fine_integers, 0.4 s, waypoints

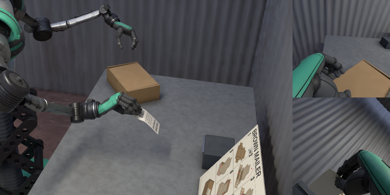R 512 -392 965, 85 -37 -37, 42 6 90, 0, tips 15 40 124, 21 53 125, 4 51 125, -13 47 121, -27 49 109. L 586 168 965, -9 -69 -72, -97 21 -8, 37, tips 15 -20 124, 21 -73 125, 4 -72 125, -13 -73 122, -28 -77 110. Base. Camera 240 -1496 1727, 23 82 -53, 97 -24 4
51226,-39238,96540,15394,12828,6098,0,1465,3989,12390,2097,5309,12523,372,5121,12534,-1290,4727,12131,-2735,4884,10915,58591,16781,96465,15407,-19701,7087,3747,1488,-2005,12414,2139,-7259,12518,405,-7245,12533,-1258,-7335,12185,-2764,-7713,10954,0,0,0

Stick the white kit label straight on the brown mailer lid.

52391,-27532,96449,14420,14188,7144,30,1372,4406,12301,2090,5162,12488,398,5014,12502,-1289,4720,12131,-2736,4905,10913,59668,17615,95531,15295,-23651,3413,2586,1493,-2573,12416,2138,-6638,12519,406,-6444,12535,-1257,-6384,12186,-2767,-7147,10953,-8,1,-1
